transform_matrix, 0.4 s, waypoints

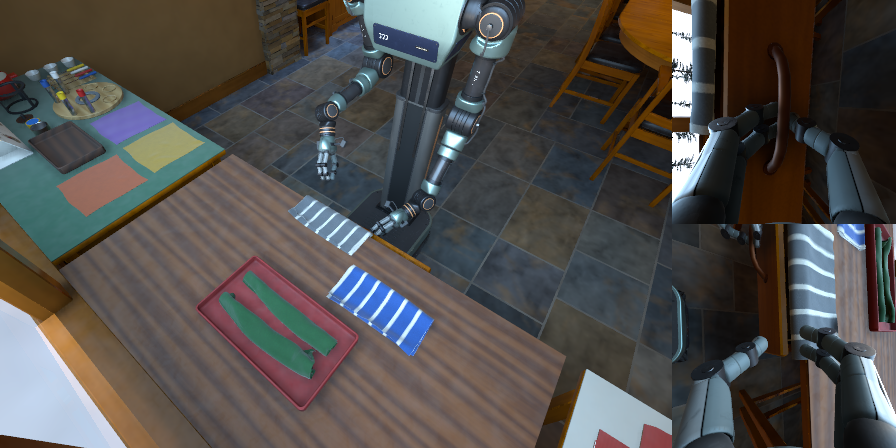R 392 -95 842, 52 44 -73, 81 0 58, 35, tips 0 -27 145, 12 25 146, -12 25 147. L 418 144 690, 85 -37 -38, -40 0 -91, 0, tips 0 9 143, 12 -11 146, -12 -5 144. Base. Camera 1106 500 1724, -49 -38 -78, -62 79 0
right matrix: -0.262 0.813 0.520 0.392 0.896 0.005 0.444 -0.095 0.358 0.582 -0.730 0.842; gripper: 0.035; thumb: 0.000 -0.027 0.145; index: 0.012 0.025 0.146; middle: -0.012 0.025 0.147
left matrix: -0.340 -0.404 0.849 0.418 -0.928 0.000 -0.372 0.144 0.151 -0.915 -0.375 0.690; gripper: 0.000; thumb: 0.000 0.009 0.143; index: 0.012 -0.011 0.146; middle: -0.012 -0.005 0.144
base: 0.000 0.000 0.000

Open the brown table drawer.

right matrix: -0.262 0.812 0.521 0.391 0.896 0.004 0.444 -0.095 0.358 0.583 -0.729 0.842; thumb: 0.000 -0.027 0.146; middle: -0.012 0.025 0.146
left matrix: -0.340 -0.405 0.849 0.286 -0.929 0.006 -0.369 0.143 0.144 -0.914 -0.378 0.691; thumb: 0.000 -0.011 0.132; index: 0.012 0.008 0.136; middle: -0.012 0.003 0.140
